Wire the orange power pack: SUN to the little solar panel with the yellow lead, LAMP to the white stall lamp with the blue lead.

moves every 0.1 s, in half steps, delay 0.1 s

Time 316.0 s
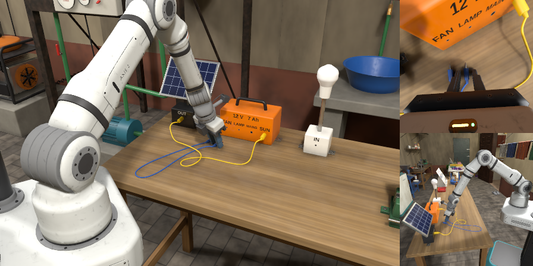C528 R512667536527594522563500423023e471536475

hold
hold
hold
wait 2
R500482500500494500500
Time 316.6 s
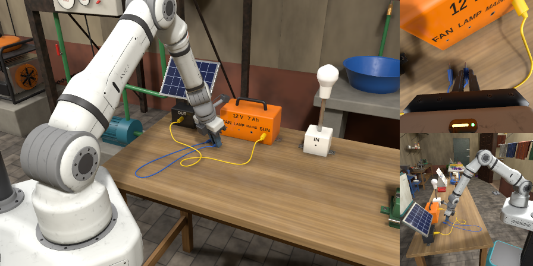C528 R512667536527594522563500423010e471536475

R502464500500488500500
R506454501500478500500
R512458500500470500500
R525468497500464500500
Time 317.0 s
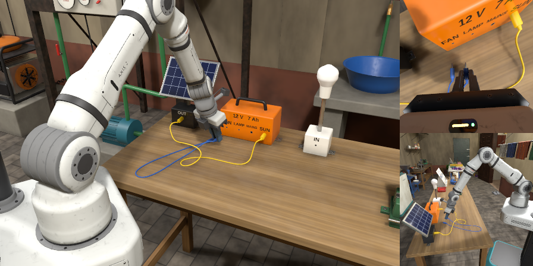C528 R512662536525594524569500428010e471532472

R535476494500462500500
R541490493500464500500
R543500497500468498500
R540508503500478498500
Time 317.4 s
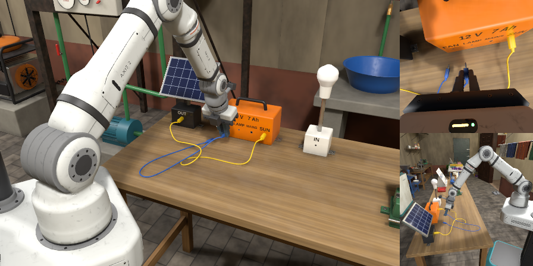C528 R520657535517594529586500449010e475530467

R537510511
R523506511
hold
hold
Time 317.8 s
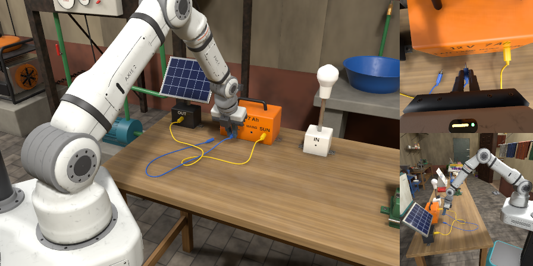C528 R526659537516594531590500456010e480534468

hold
R500500500
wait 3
R505500505
R509500511
